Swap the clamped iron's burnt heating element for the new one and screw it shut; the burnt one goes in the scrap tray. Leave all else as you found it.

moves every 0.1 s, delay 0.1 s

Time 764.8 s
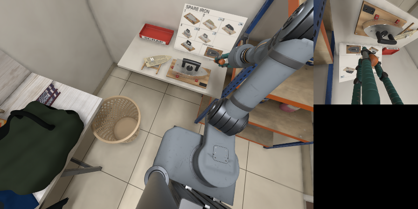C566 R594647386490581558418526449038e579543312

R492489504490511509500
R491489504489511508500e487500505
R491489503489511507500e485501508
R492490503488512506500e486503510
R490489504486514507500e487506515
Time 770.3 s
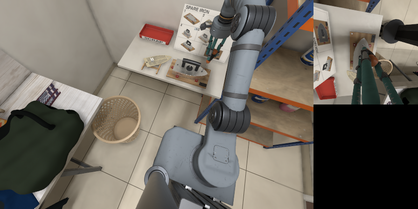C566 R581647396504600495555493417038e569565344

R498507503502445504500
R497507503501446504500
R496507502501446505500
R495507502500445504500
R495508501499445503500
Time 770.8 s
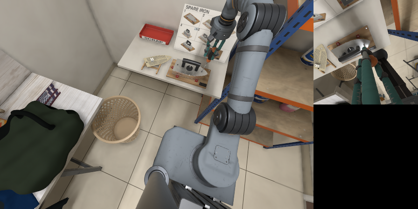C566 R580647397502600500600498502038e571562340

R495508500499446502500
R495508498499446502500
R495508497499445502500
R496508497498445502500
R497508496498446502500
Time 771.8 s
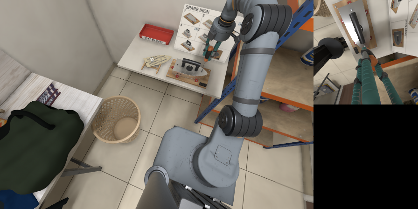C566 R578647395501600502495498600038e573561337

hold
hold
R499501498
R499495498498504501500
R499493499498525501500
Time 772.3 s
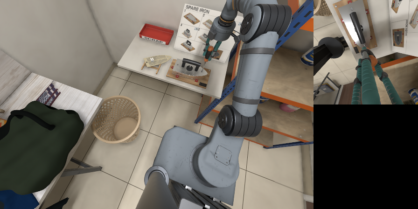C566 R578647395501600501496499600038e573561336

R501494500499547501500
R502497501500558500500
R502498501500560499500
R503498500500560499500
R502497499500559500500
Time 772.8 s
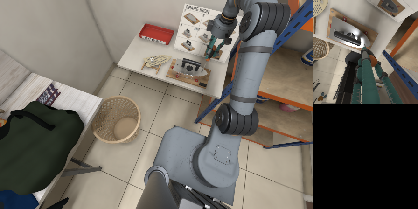C566 R578645395500600500583500555038e572560337

R502497499500559500500
R501497499500560499500
R501498498500560499500
R500498498500560499500
R500497498500560500500
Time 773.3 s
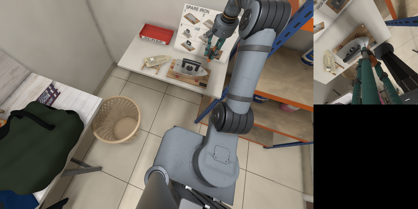C566 R579643394500600500591500459038e571559337

R500497498500560500500e500497498
R499498498500560500500
R499498498500560499500
R498498498500560499500
R497497499500560499500
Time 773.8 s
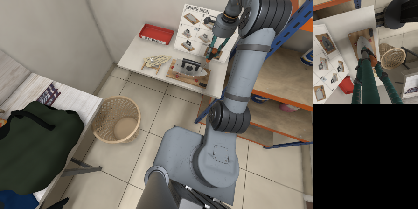C566 R579642393500600500502500400038e569557336

R498497499500560500500
R498497500500560500500
R498498500499560500500
R497498501499559499500
R497498501500559499500
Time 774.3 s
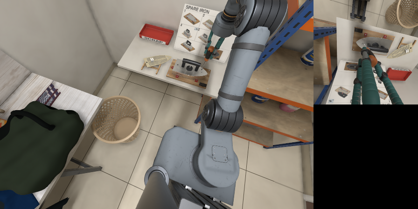C566 R577641393500600500406500465038e565556336

R498498501500556499500
R499498501500535500500
R500499501500513500500
hold
hold
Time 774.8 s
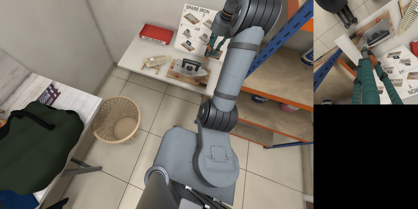C566 R577640393500600500402500518038e563557337

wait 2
R501502500
R504510500
R507517500
R505515500
R502509500
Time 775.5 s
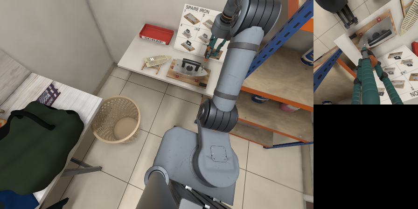C566 R578644393500600500402500518038e564558338

R499506500
R499506500500496500500
R500504499500476500500
R502503499499455500500
R503503500499445501500
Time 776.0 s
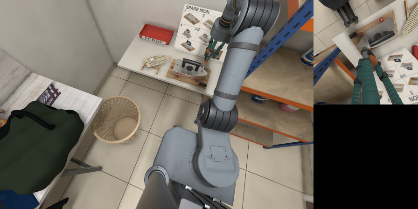C566 R579647394500600501400500503038e565558338

R503503500499443501500
R502503500500443500500
R501503500500442500500
R501503501500442500500
R502503502500443501500
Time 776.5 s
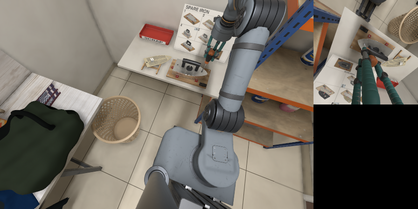C566 R580647394501600500456501410038e568558338

R501503503500443501500
R500503503500442501500
R499503503500442501500
R499503502500442501500
R498503502500443501500
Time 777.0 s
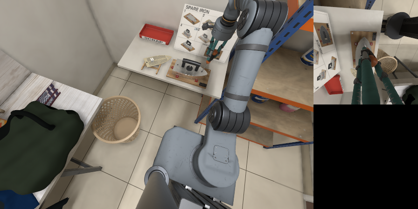C566 R581647395501600500549500413038e570560339

R498503501500443501500
R497503501499442501500
R497503501499442501500
R497503500499443501500
R497503499499443501500
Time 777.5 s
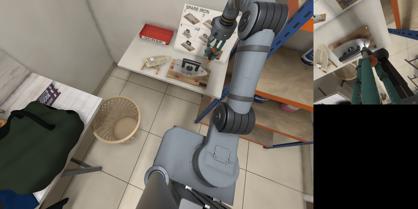C566 R580647396501600501600499500038e571561338

R497503498499443501500
R497504498499443501500
R497504498498442501500
R498504497498442501500
R498504497498443500500
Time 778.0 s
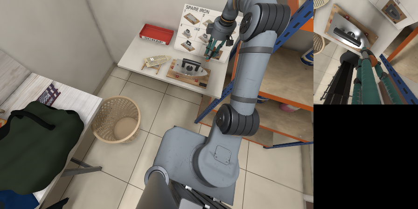C566 R578647396500600501538499592038e572561338

R499503496499447500500
R500497497499466500500
R500491498498491501500
R500490500499523500500
R500495502500547499500
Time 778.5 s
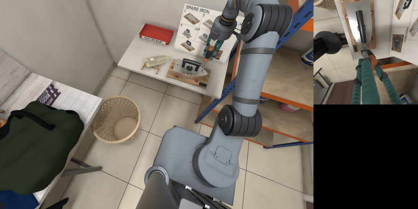C566 R578645394499600500485500599038e573561337

R500498502500557499500
R501498502500559500500
R502498501500560500500
R502498500500560500500
R501498500500560500500
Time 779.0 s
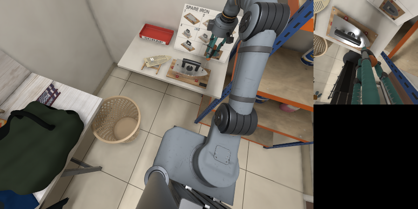C566 R579644395500600500572500569038e572560338

R501498500500560500500e501499499
R501498499500560499500
R502497498500560499500
R501497498500560500500
R500498498500560500500
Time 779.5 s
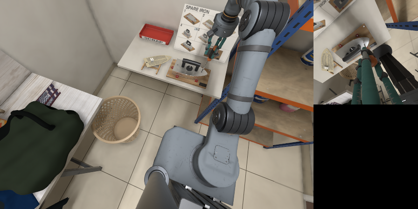C566 R579643395500600500589500454038e571559337

R500499498500560499500
R500498498500560499500
R500497498500560499500
R499498497500560500500
R499498497500559500500
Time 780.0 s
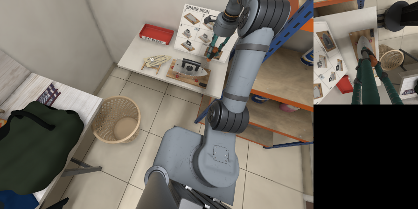C566 R579642394500600500497500400038e568557336

R498498498500559499500
R497498499499560499500
R497498499499560500500
R498498499500560500500
R498498499500556499500
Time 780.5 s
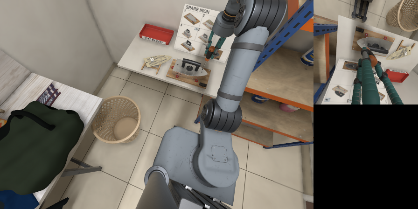C566 R578641393500600500409500459038e565556336

R498499499500535499500
R499500500500513500500
hold
hold
hold
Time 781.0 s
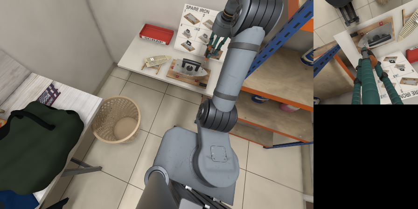C566 R578640393500600500400500501038e563556336

hold
hold
hold
R503509502
R505517504
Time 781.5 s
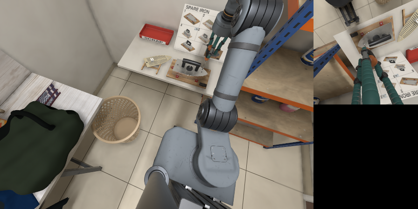C566 R578641393500600501400500501038e563557337

R504515503
R501509501
R499505499
R499505499500496500500
R501503500500475500500
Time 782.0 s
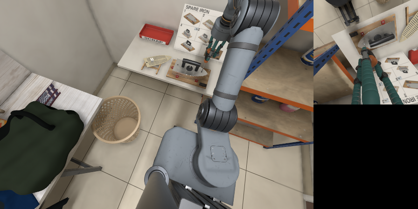C566 R579647394500600500400500501038e564559338

R502502500500452500500
R502502500500442500500
R502502501500440500500
R501502502500439500500
R501502502500439501500
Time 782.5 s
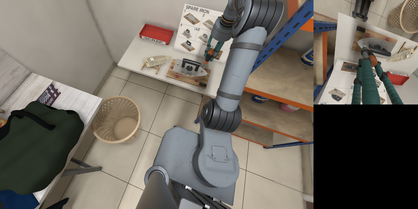C566 R580647394500600500430500428038e566558338

R501502502500440501500
R500502502500440501500
R499502502500439501500
R499502502500439501500
R498502501500439501500
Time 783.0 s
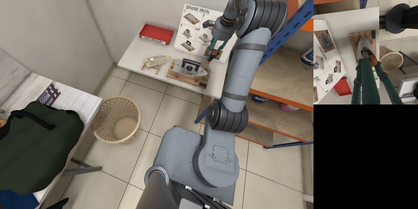C566 R580647395501600500535500406038e569559339

R498502501500440501500
R497502501499440501500
R497502501499439501500
R497502500499439501500
R497502499499439501500
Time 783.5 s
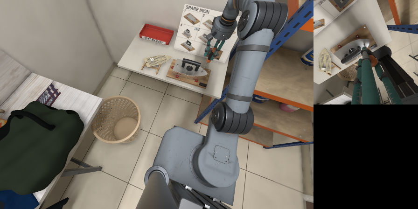C566 R580647396501600500600499491038e571560338

R498502498499440501500
R498502498499440501500
R498502498499440501500
R498502498499439500500
R498502497499439500500
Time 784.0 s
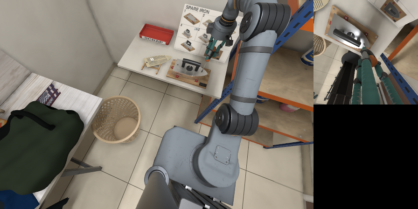C566 R579647395500600501542499591038e572561337

R499500497499444500500
R500495498499465500500
R500489499499491500500
R500490500499522500500
R500495501499547500500
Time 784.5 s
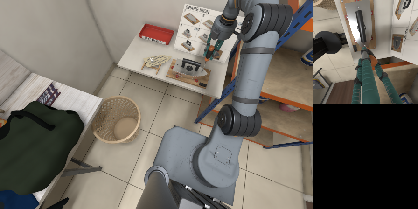C566 R578644394500600500484500599038e573560337

R500498502500558499500
R500498502500560499500
R500498500500560500500
R501498500500560500500
R502498500500560500500
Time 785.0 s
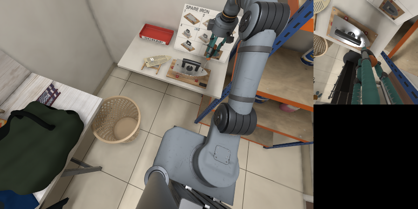C566 R579643395500600500580500560038e571560338

R501498500500560499500
R501498499500560499500e500499499
R500498499500559500500
R501498499500560500500
R501498499500560500500
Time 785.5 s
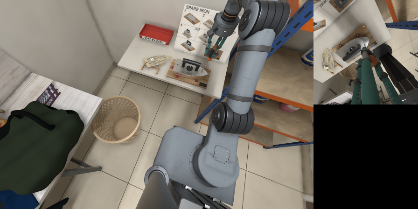C566 R579642395500600500594500465038e571559337

R500498498500560499500
R499498498500560499500
R499498498500560499500
R500498498500560499500
R499498498500559500500
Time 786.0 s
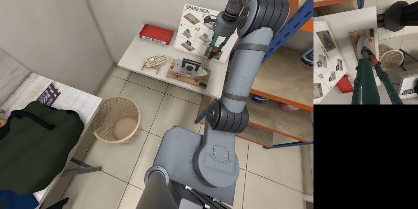C566 R579641394500600500508500400038e568557337

R498498498500559500500
R498498499500560499500
R498498499499560499500
R497498499499560500500
R498498500500556500500
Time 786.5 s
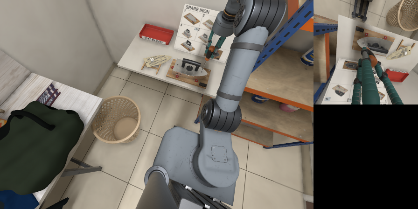C566 R578640393500600500414500449038e565557337

R499499500500535500500
hold
R500500500500502500500
hold
hold
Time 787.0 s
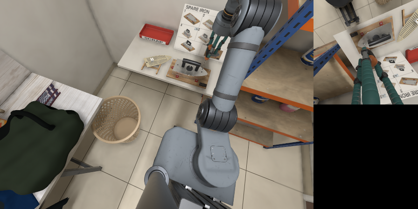C566 R578640393500600500400500501038e563557337

hold
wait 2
R503509501
R505518502
R504516502
R501509500
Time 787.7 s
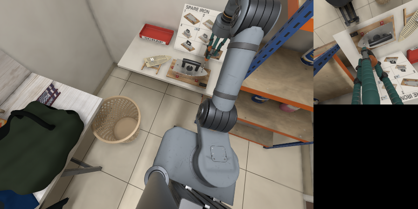C566 R579644393500600500400500500038e564558338

R499505499
R499505499500496499500
R501504500500475500500
R502502500499452500500
R502502500500442501500
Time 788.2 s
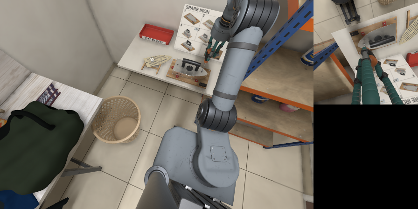C566 R579647394500600500401500485038e564558338

R502502500500440500500
R501502500500440500500
R501502501500439500500
R501502502499439501500
R501502502499440501500
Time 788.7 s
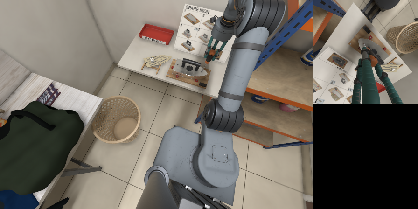C566 R580647394501600500469501405038e567558338

R500502501500440501500
R499502501500439501500
R499502501500439501500
R498502501499440501500
R498502501499440501500
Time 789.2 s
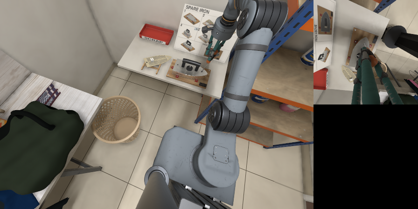C566 R580647395501600501579500439038e570560338

R498502500499439501500
R498502499499439501500
R497501499499440501500
R497501499499440501500
R497501498498440501500
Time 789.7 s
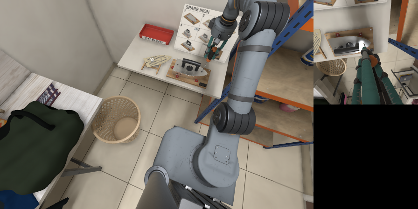C566 R579647395501600501589499545038e572560338

R498501497499440501500
R499502497499440500500
R499502498499440500500
R499500498499444500500
R500495499499465500500
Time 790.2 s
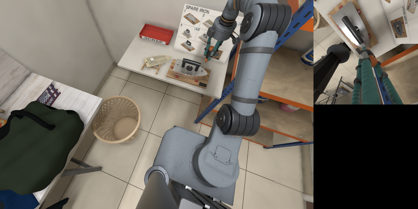C566 R578647395500600501509499600038e573561337

R500489499499492500500
R500489500499523500500
R500494501500547499500
R500498502500558499500
R501499502500560500500
